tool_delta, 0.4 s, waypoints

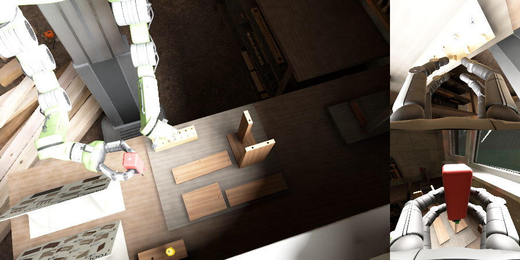R -213 910 265, 97 17 -17, -17 0 -99, 35, tips 19 -23 145, 18 28 146, -18 28 146, -18 -23 145. L -151 1315 536, 15 94 31, -89 0 45, 21, tips 19 18 146, 18 -19 147, -18 -19 146, -18 19 146. Base. Camera 2208, -2 92 38, 100 2 0

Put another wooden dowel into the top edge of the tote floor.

R501499499500500500485t499538479i499446466m499446466r499549468 L500500503500500500499t500498500i500502500m500502500r500498500 B500500500
